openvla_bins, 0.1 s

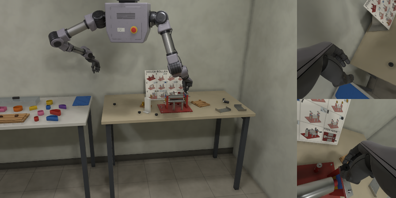R 328 -81 2172, -1 94 33, 54 -27 79, 17, tips 15 31 124, 22 64 125, 5 64 125, -12 42 56, -28 39 52. L -474 -249 2195, 0 94 35, -46 30 -83, 31, tips 15 -24 124, 23 -70 125, 5 -70 125, -13 -70 121, -33 -71 109. Base. Camera 822, 0 -94 -34

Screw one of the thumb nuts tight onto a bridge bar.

129 128 128 128 167 142 6 128 128 128 128 128 128 128 128 128 128 128 128 128 128 128 128 128 128 128 128 128 82 128 128 128 128 128 128 128 128 128 128 128 128 128 128 128 128 128 128
